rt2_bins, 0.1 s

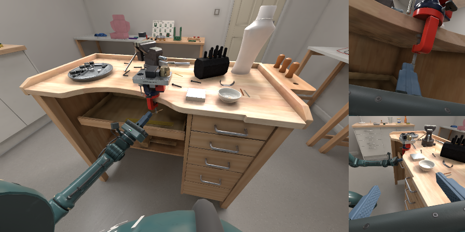R 400 -318 405, 28 92 -27, 95 -22 24, 110. L 541 226 170, 84 -42 34, -46 -89 3, 0. Base. Head 12 39. Camera 115 20 537, 76 15 -63, 20 -98 0

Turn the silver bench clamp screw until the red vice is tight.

0 128 128 128 128 128 128 0 128 129 128 128 128 128 255 128 128 128 128 128
